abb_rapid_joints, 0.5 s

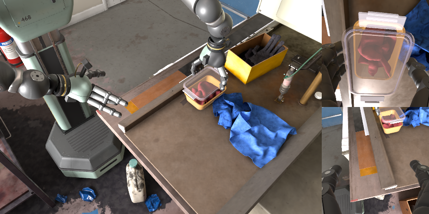R joints 76 43 -66 105 -53 15 165, 560 14 193, 10 83 -55, 99 -15 -4, 120, tips 0 -70 145, 23 103 129, 0 68 146, -23 103 129. L joints 110 24 -136 48 -73 38 -66, 686 367 98, 0 0 -100, 100 2 0, 102, tips 0 63 145, 23 -56 146, 0 -57 146, -23 -57 147. Torso joints 777. Camera 1087 -222 789, -47 40 -78, 65 76 0
T_ROB_R: MoveAbsJ [76.3,43.2,-66.3,105.2,-52.9,14.7,165.1], vmax, fine, tool0;
T_ROB_R: g_MoveTo 120.0;
T_ROB_R: Set_thumb [0.0,-69.7,144.7];
T_ROB_R: Set_index [23.0,102.5,129.3];
T_ROB_R: Set_middle [0.0,67.9,146.4];
T_ROB_R: Set_ring [-23.0,102.7,128.9];
T_ROB_L: MoveAbsJ [110.2,23.9,-136.1,48.4,-73.0,37.9,-65.7], vmax, fine, tool0;
T_ROB_L: g_MoveTo 102.5;
T_ROB_L: Set_thumb [0.0,63.4,145.1];
T_ROB_L: Set_index [23.0,-56.2,146.4];
T_ROB_L: Set_middle [0.0,-56.8,146.4];
T_ROB_L: Set_ring [-23.0,-57.3,146.5];
Set_torso [776.7];

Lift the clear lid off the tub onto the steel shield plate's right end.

T_ROB_R: g_MoveTo 119.7;
T_ROB_R: Set_thumb [0.0,-69.4,144.9];
T_ROB_R: Set_index [23.0,101.8,130.0];
T_ROB_R: Set_middle [0.0,68.2,145.9];
T_ROB_R: Set_ring [-23.0,103.0,128.6];
T_ROB_L: MoveAbsJ [109.4,20.6,-134.4,47.9,-73.5,37.7,-62.9], vmax, fine, tool0;
T_ROB_L: g_MoveTo 87.9;
T_ROB_L: Set_thumb [0.0,32.7,146.0];
T_ROB_L: Set_index [23.0,-41.0,147.5];
T_ROB_L: Set_middle [0.0,-40.2,147.5];
T_ROB_L: Set_ring [-23.0,-40.5,147.5];
